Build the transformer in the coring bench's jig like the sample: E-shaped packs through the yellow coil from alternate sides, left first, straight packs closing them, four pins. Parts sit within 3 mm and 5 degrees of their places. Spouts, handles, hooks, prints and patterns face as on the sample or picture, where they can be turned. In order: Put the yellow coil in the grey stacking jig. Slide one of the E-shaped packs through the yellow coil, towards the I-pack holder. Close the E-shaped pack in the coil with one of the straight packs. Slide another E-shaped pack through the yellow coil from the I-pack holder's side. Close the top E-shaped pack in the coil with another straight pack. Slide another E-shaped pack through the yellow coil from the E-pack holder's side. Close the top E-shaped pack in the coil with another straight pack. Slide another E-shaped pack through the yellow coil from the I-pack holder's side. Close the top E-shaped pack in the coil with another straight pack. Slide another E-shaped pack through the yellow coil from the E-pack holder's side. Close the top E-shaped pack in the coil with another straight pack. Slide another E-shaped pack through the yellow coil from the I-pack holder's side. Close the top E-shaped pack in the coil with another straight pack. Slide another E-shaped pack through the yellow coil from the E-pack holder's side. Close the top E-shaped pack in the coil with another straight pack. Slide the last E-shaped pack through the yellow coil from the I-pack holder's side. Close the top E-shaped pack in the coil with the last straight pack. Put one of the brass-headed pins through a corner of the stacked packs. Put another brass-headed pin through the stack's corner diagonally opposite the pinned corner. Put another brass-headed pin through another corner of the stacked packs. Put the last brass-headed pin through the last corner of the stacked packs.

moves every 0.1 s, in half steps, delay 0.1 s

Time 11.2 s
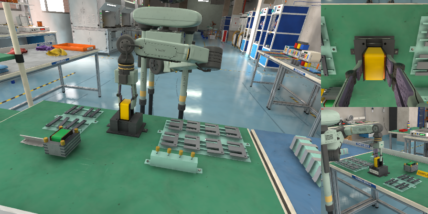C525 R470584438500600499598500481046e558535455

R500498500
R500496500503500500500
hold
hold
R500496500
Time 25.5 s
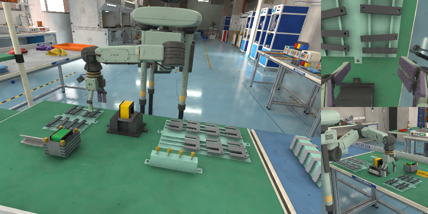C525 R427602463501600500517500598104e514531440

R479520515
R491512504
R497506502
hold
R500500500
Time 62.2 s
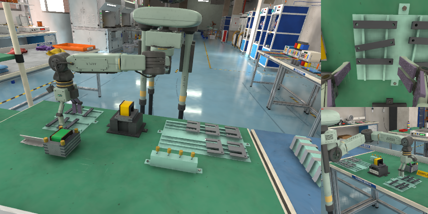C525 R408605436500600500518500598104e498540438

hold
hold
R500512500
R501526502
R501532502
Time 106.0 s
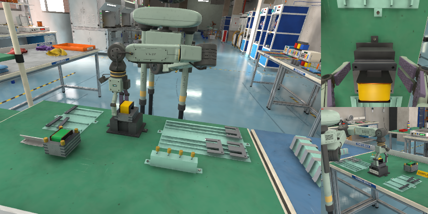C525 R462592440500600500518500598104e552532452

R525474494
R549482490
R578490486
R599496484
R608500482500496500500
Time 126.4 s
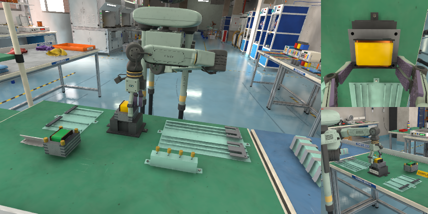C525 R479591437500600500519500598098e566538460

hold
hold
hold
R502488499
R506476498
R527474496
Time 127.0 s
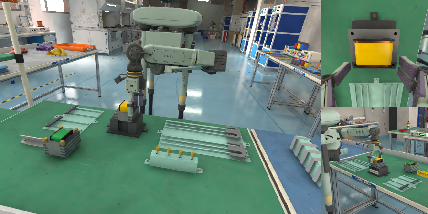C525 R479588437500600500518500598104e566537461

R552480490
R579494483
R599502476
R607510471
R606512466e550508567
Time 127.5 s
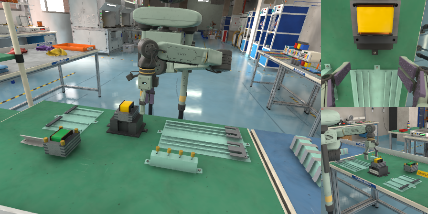C525 R497586432499600500518500598104e579541474

R608516462e542490569
R607514463e533492560
R608514465e529510551
R607514463e525520541
R611516463e521522537
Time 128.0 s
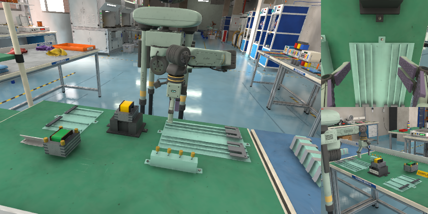C525 R525590423499600500518500598104e588543489

R608514462
R607516463
R608514462
R607514463
R604514463
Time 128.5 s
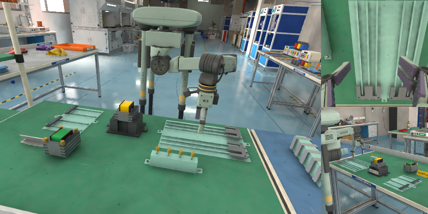C525 R554594413499600500518500598104e591547494

R608516462
R604516463
R594526467
R576532473
R550534481
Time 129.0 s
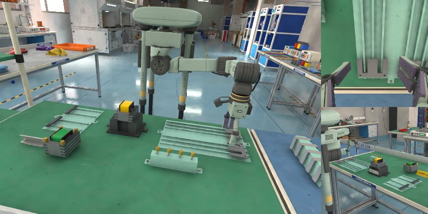C525 R580600404499600500518500598104e591550493

R527528490
R508518494
hold
R499502498
hold
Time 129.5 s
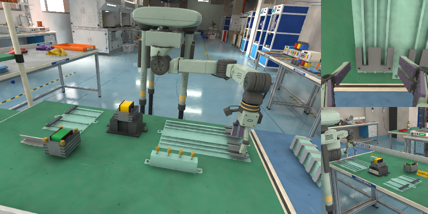C525 R586605402500600500518500598104e591552492

hold
R498514501
R498526501
R500534500
R500528500
R500518500
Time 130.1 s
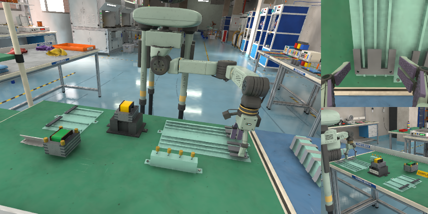C525 R586610402500600500518500598104e591555492

hold
R500502500
hold
hold
R500500500500502500482
hold
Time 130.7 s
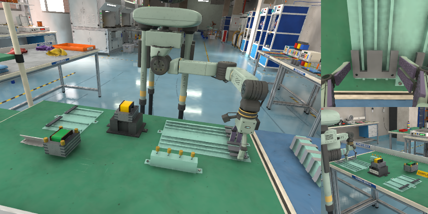C525 R586611402500600500519500598103e591555492

R500500500500500500500
hold
hold
hold
hold
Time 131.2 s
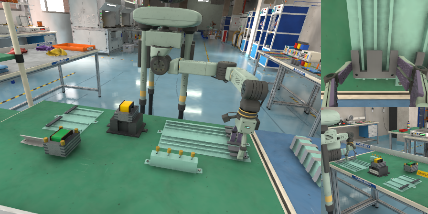C525 R586611402500600500519500598096e591555492

hold
hold
hold
R500488500
R498472501
R485454506
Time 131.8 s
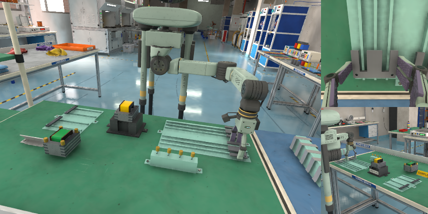C525 R586610402500600500519500598096e591554492

R465446513
R435454522
R410468532
R395474536e502494506
R392476538e501494504
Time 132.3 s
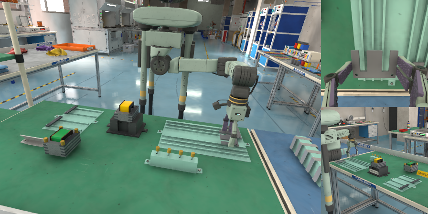C525 R571599408500600499519500598096e592549495

R393476537
R395476538
R393474537
R390474539
R392476538
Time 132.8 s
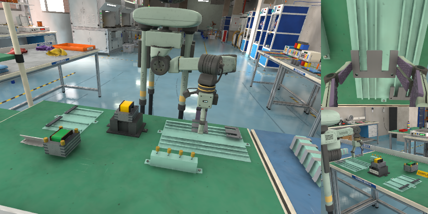C525 R543593418501600499519500598096e590545493

R393476537
R393476537
R391476536501498502500
R392478535
R394482534
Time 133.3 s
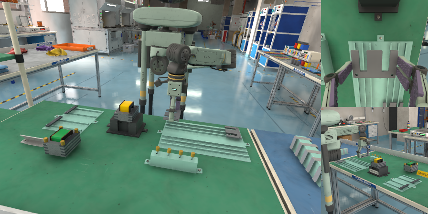C525 R515587428501600500518500598096e584538482

R398494529
R404506524
R428510517
R451510510
R473506504
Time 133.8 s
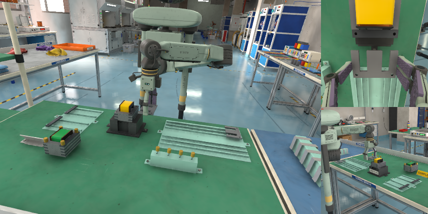C525 R492587434501600500518500598096e574534470

hold
hold
R500498500
hold
hold
R491500501
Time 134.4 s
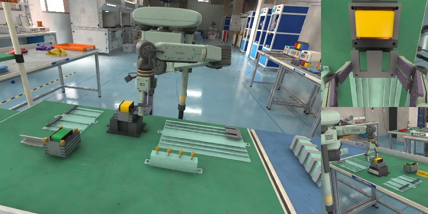C525 R490588435500600500518500598096e573534469

R482502503
R473504504
R469502505
R463500507500502500500
R459500507
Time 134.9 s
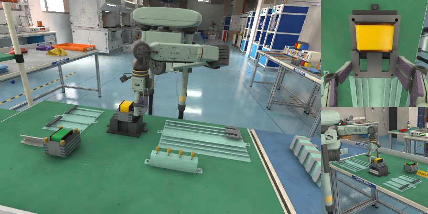C525 R482589436500600500519500598096e568533465

R457500509
R459500507
R470498506
R481498504
R487500502
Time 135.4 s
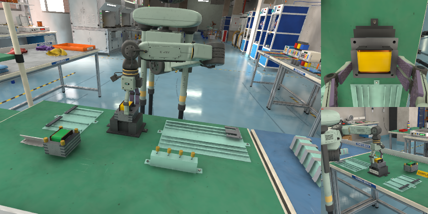C525 R474589437500600500519500598096e562531459

R491500501
hold
R500500500
hold
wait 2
R500500500500500500510
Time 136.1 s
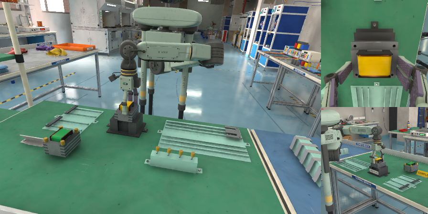C525 R473589438500600500519500598096e561531459

R500500500500500500508
hold
hold
hold
hold
R498488501
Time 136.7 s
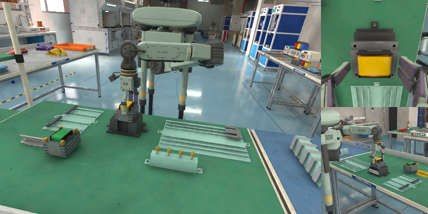C525 R473589438500600500519500598104e561531459

R494476502
R473474504
R447482508
R419492514
R401498516
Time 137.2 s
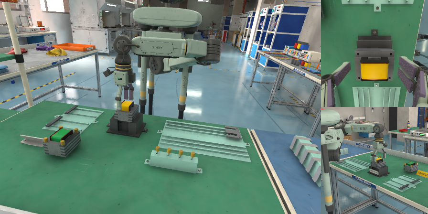C525 R463585439500600500519500598104e552527454

R392504513e399510444
R387512510e392530442
R385520504e389528451
R386522498e390514466
R390524495
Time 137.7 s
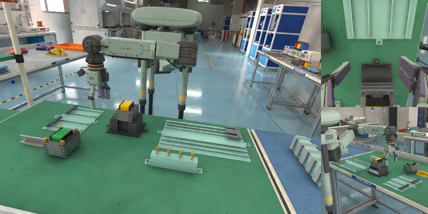C525 R431588441501600500519499598104e524531442

R388526494
R388528494
R388528494
R388526494
R389528493
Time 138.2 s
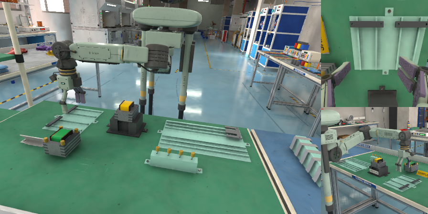C525 R401595440501600501519499598104e494535440

R404534492498498501500
R420542495
R446540497
R473530497
R490516497
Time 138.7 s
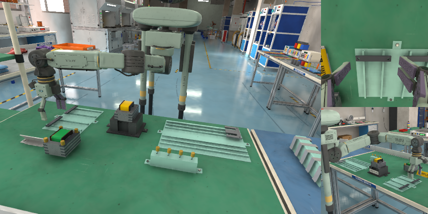C525 R386604440501600500518499598104e476541443

R497508500
hold
hold
hold
R500512497
R500526497
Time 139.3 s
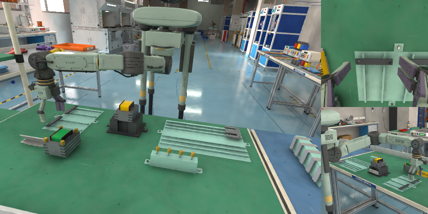C525 R386605440500600500518500598104e476542443

R500532500
R500528500
R500518500
hold
R500502500
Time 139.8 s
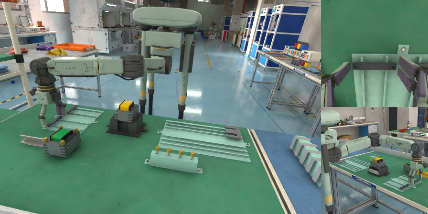C525 R386611440500600500518500598104e476545442

hold
hold
hold
R500500500500500500482
hold
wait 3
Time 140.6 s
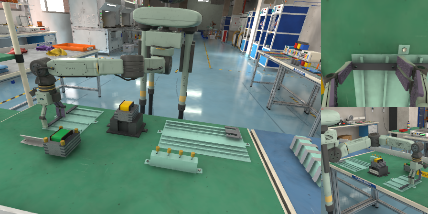C525 R386612440500600500518500598096e476545442

hold
hold
hold
hold
hold
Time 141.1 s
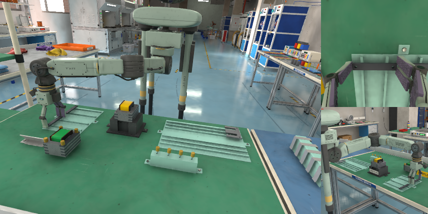C525 R386611440500600500518500598096e476545442

R500486500
R503472500
R517454500
R537444500
R566448502
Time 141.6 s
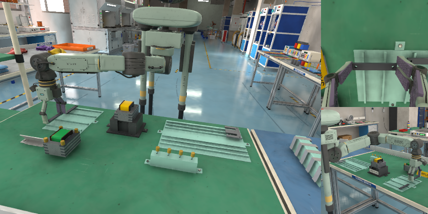C525 R390603440500600500518500598096e480540442

R591458504
R606464503
R608464504
R610464503
R611464504
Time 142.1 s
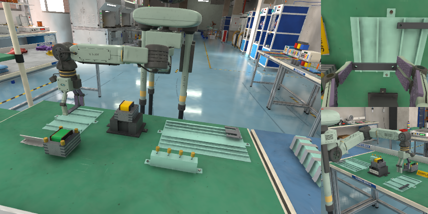C525 R416593440500600499518501598096e507533440

R607466505
R608466504
R610468503
R609474501
R602488498
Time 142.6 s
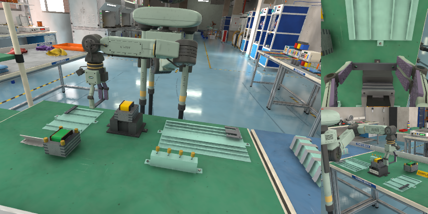C525 R444585441500600499518501598096e534529445

R595504496e590520529
R571512493e568522523
R544514493
R522508497
R509504499
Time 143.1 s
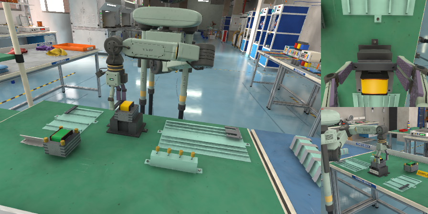C525 R460587440500600500518500598096e550532451

R502500499
hold
R500500500
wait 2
R504502499
R512504499
R510506500
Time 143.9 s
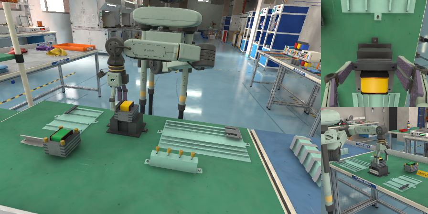C525 R461587440500600500518500598096e551533451

R504508499
R502508499
R502508499
hold
R500504500
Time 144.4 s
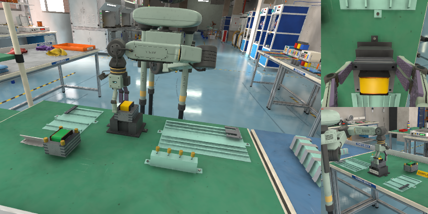C525 R462589440500600500518500598096e551534451

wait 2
R500500500
hold
R500500500500500500510
R500500500500500500508
hold
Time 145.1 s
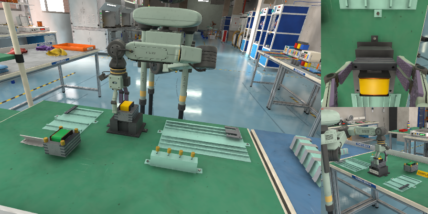C525 R462589440500600500518500598098e551534451

hold
hold
hold
R502488499
R506476498
R527474496
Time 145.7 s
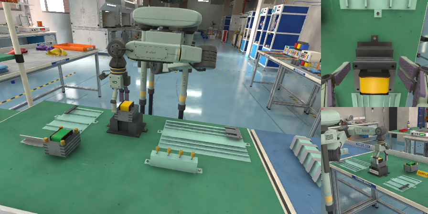C525 R463587439500600500518500598104e552533452

R550480491
R581490486
R600496482
R610502483500498500500
R612502484500492500500
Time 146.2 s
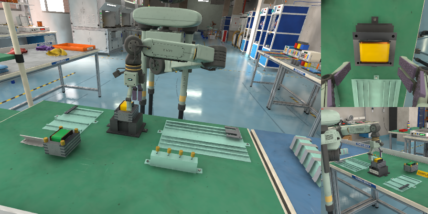C525 R484585436500600500517500598104e569536464

R611504487500468500500
R612508491502442499500
R605512496502422499500
R598514499500410497500
R592514501499408498500
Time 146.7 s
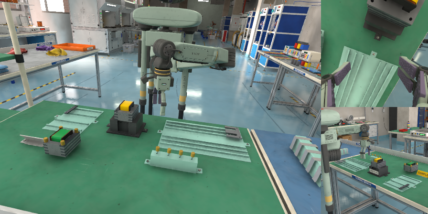C525 R511587434499600500465500594104e585538485

R594512501499406498500
R594512501500408500500
R593514503500408500500
R594514504502406499500
R593514503502406499500
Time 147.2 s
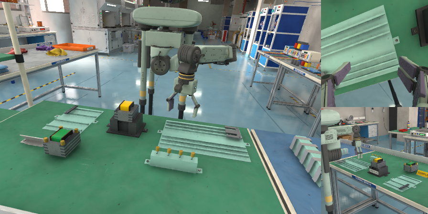C525 R536590434499600500406500535104e592535505

R594514501500406500500
R593514503500408500500
R593512503499408498500
R594512501500406497500e502494540
R593514503502406499500
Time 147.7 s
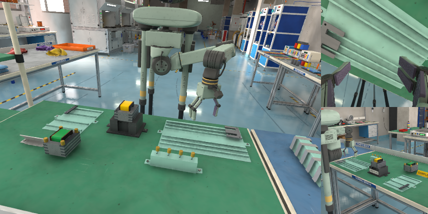C525 R561594435500600500412500453104e593532519

R596516503500406500500
R598514504499406498500
R600516502499412498500
R592526501500434500500
R579534500500456500500
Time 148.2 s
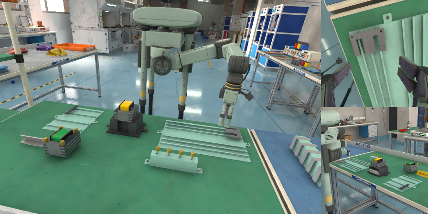C525 R586599435499600500470500405104e594532525

R552534500502478499500
R526528499500494497500
R509518499
R502508499
R500502500
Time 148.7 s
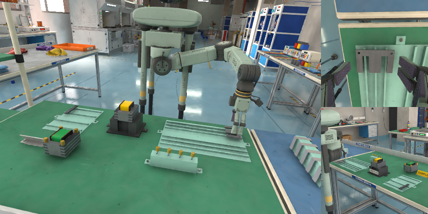C525 R593605435500600500480500402104e594535525

hold
hold
R499512498
R499524498
R499532498
R500528500
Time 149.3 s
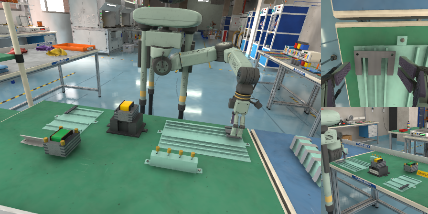C525 R593609435500600500480500402104e595537525

R500518500
hold
R500502500
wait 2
R500500500500500500482
hold
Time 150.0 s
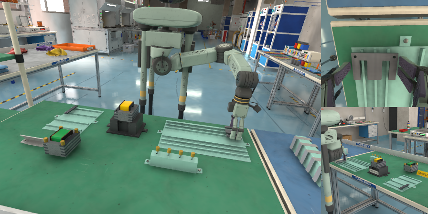C525 R593611435500600500480500402104e595538524

hold
hold
hold
hold
hold
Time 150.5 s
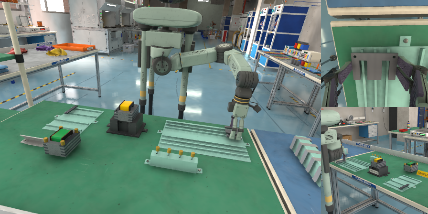C525 R593611435500600500480500402096e595538524

hold
hold
hold
R500488500
R497472500
R483454500500504500500
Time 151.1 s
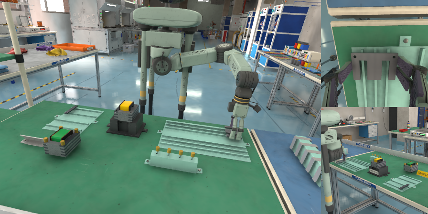C525 R593610435500600500480500402096e595537525

R461444501500510500500
R431452500500526500500
R407466500500542500500
R392472501500558500500e498492487
R386472502501572502500e500500480
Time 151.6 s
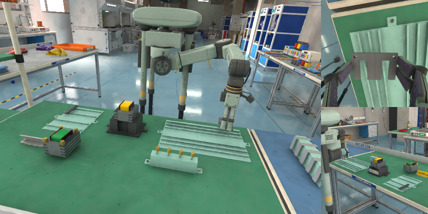C525 R577599435501600500458500409096e593531523

R389472503501578502500
R388474501501582502500
R388472501501582502500
R388472501501580502500
R386472502501580502500
